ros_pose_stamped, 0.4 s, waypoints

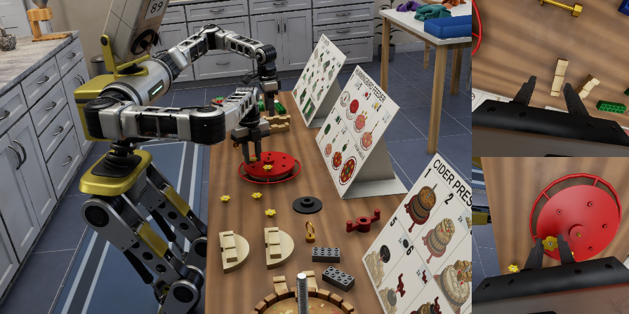R 382 29 846, 0 0 -100, 80 60 0, 27. L 388 345 887, 0 0 -100, -37 93 0, 55. Base. Camera 688 -1250 1506, -24 86 -44, 97 22 -10
right_pose: {position: {x: 0.3817, y: 0.0285, z: 0.8461}, orientation: {x: -0.449, y: -0.893, z: 0.002, w: 0.001}}
right_gripper: {position: 0.0275}
left_pose: {position: {x: 0.3882, y: 0.3453, z: 0.8866}, orientation: {x: -0.187, y: 0.982, z: -0.001, w: 0.002}}
left_gripper: {position: 0.0552}
base: {forward: 0.0000, left: 0.0000, turn_left: 0.000}

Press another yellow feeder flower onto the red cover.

right_pose: {position: {x: 0.3816, y: 0.0272, z: 0.8392}, orientation: {x: -0.450, y: -0.893, z: 0.001, w: 0.002}}
right_gripper: {position: 0.0005}
